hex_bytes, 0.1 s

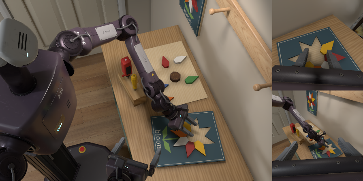R -22 853 311, 37 39 84, 93 -14 -35, 110. L 212 1242 537, 71 64 -30, -39 0 -92, 49. Base. Camera 1340, -3 86 52, 100 4 0

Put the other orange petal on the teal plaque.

80080080080080080000079F74E74D8E07AA72C7E7800800800
